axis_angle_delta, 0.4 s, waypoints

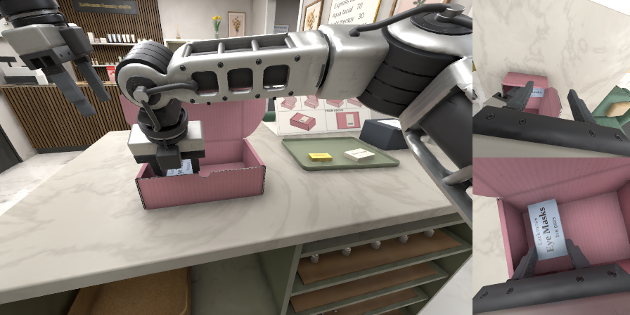R 468 34 921, 41 0 -91, 0 -100 0, 56. L 542 180 1060, 17 -21 -96, 98 1 18, 68. Base. Head -12 27. Camera 130 -18 1122, 87 -18 -45, -20 -98 0

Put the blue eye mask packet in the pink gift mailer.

right position: 0.4 0.0 -2.1; rotation: 0.40 -0.92 -0.01 0.3; gripper: 6.6
left position: 0.0 0.0 0.0
base: 0.0 0.0 0.0
